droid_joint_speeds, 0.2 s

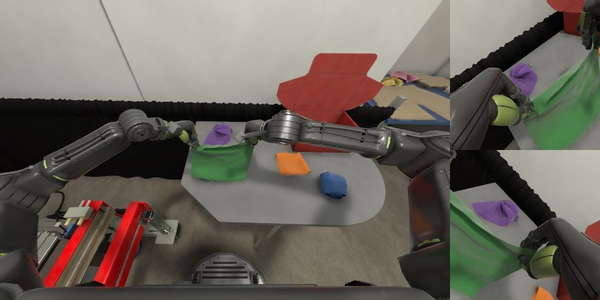R joints 85 43 -88 119 43 -71 70, 502 -95 950, 15 4 -99, 96 23 15, 0, tips 16 44 122, 22 56 125, 4 56 125, -13 52 122, -27 54 109. L joints 60 51 -59 114 62 -57 43, 499 111 949, 0 -34 -94, -92 36 -13, 0, tips 12 -44 124, 19 -50 125, 4 -51 127, -13 -47 121, -27 -49 110. Torso joints 392. Base. Head 0 48. Camera 102 0 1359, 67 0 -74, 0 -100 0

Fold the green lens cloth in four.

[-0.10, -0.08, -0.03, -0.30, -0.05, 0.19, -0.13, 1.00, 0.000, 0.000, 0.000, 0.000, 0.000, 0.000, 0.000, 0.000, 0.000, 0.000, 0.000, 0.000, 0.000, 0.000, 0.000, -0.04, -0.13, -0.04, -0.30, 0.01, 0.12, -0.20, 1.00, 0.000, 0.000, 0.000, 0.000, 0.000, 0.000, 0.000, 0.000, 0.000, 0.000, 0.000, 0.000, 0.000, 0.000, 0.000, 0.000, 0.000, 0.000, 0.00, 0.00, 0.00]
